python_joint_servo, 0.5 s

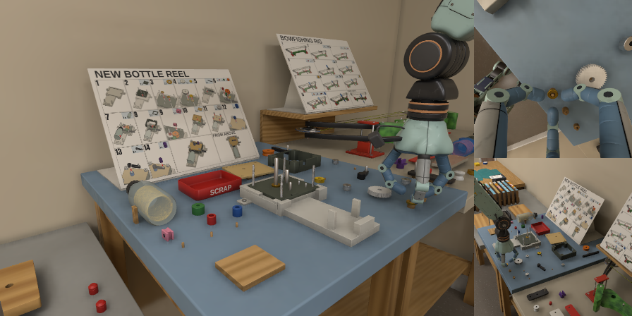R joints 22 25 117 5 31 57, 389 -164 20, 1 -1 -100, 12 -99 1, 28, tips 0 -22 133, 19 11 132, -19 11 133. Torso joints 283. Base. Camera 412 456 243, 48 -84 -26, -87 -50 -1
arm.servo_j([0.382, 0.436, 2.039, 0.089, 0.540, 0.991])
arm.gripper.move(0.028)
arm.move_thumb(0.000, -0.022, 0.133)
arm.move_index(0.019, 0.011, 0.132)
arm.move_middle(-0.019, 0.011, 0.133)
torso.move(0.283)
base.move(0.000, 0.000, 0.000)

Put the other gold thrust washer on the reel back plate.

arm.servo_j([0.381, 0.462, 2.040, 0.095, 0.509, 0.986])
arm.move_thumb(0.000, -0.022, 0.132)
arm.move_middle(-0.019, 0.011, 0.132)
